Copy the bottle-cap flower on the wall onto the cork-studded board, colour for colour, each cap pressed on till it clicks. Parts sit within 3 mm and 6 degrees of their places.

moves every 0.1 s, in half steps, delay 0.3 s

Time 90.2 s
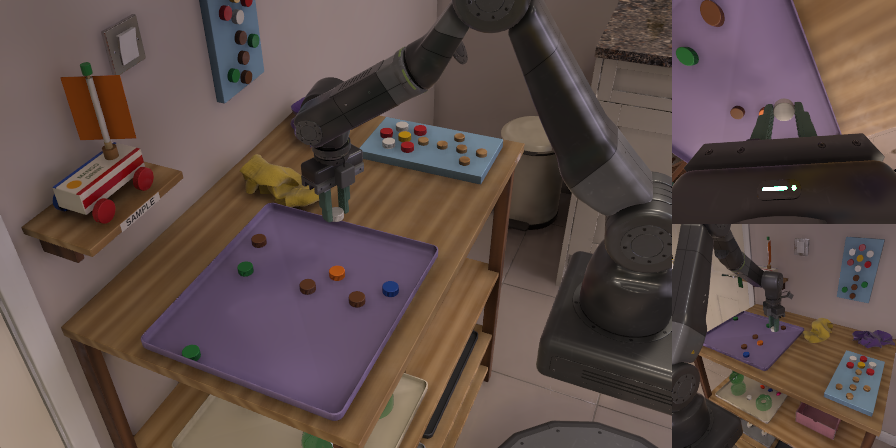C538 R491705527500600500575500567029e549585488

R556500600502488498500
R556500600502490498500
R556498598500490500500
R556498598500488500500
R556498598502488500500
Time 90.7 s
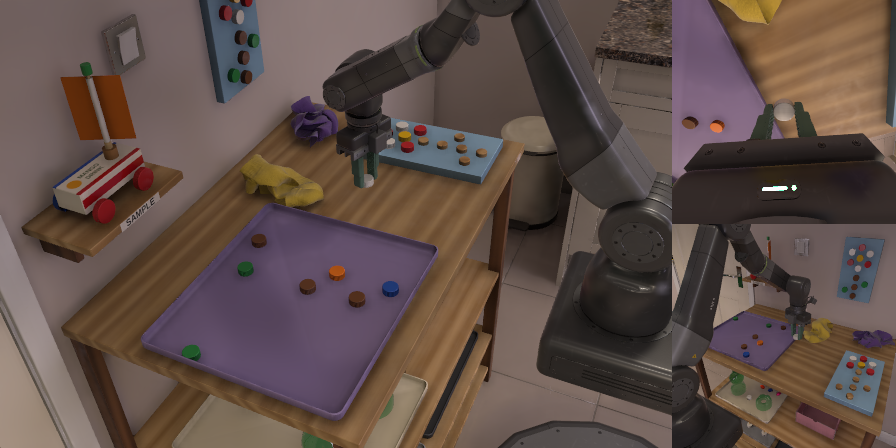C538 R506705554500600500567500574029e554586502

R554500598502488500500
R556500598500490500500
R556498598500490500500
R556498596502488500500
R554498596502488500500
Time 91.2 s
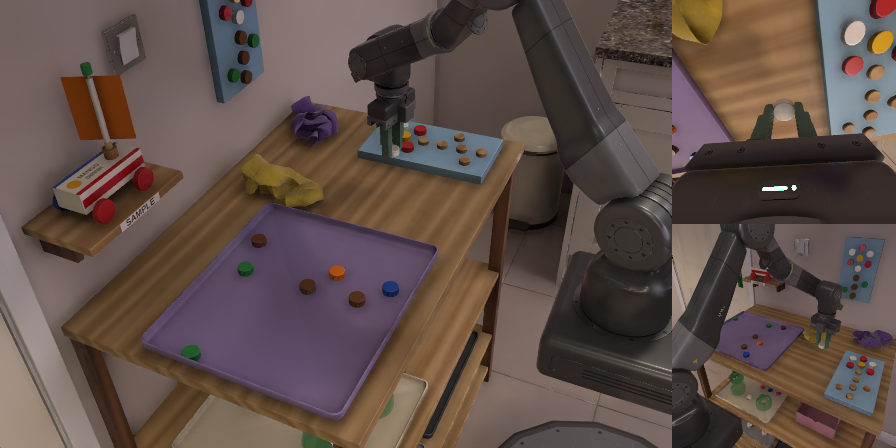C538 R520705581500600499559501581029e559591517

R552504592502490500500
R548514584502490500500
R536524564502488500500
R522534538500488500500
R512534518500492500500
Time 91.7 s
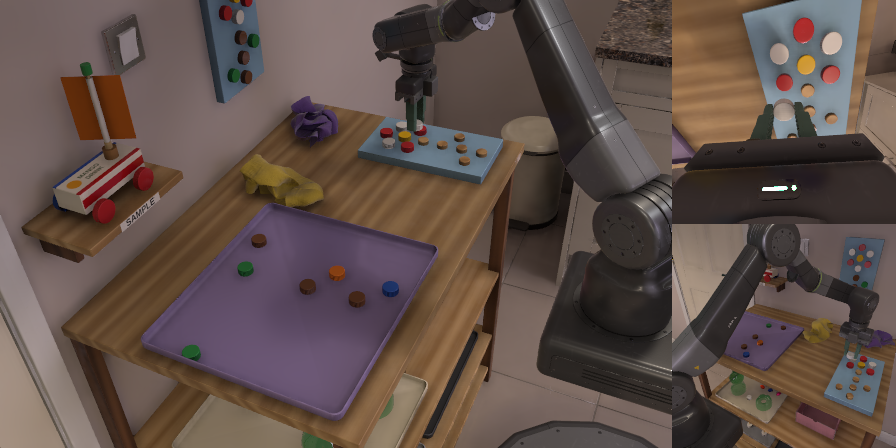C538 R535706607500600500550500586029e564600533

R506526506502496500500
R502514498
hold
hold
hold
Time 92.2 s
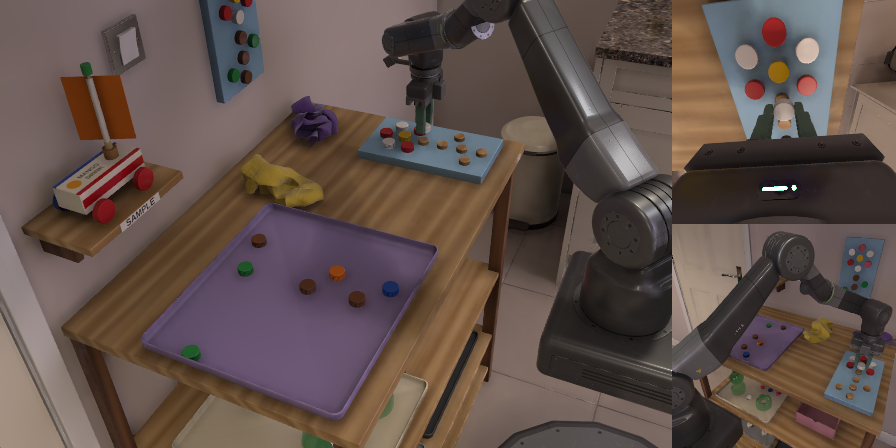C538 R538714613500600500544500590029e564605538

hold
hold
R500498496
hold
R500498496
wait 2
R500508498
R500516498
R500520498
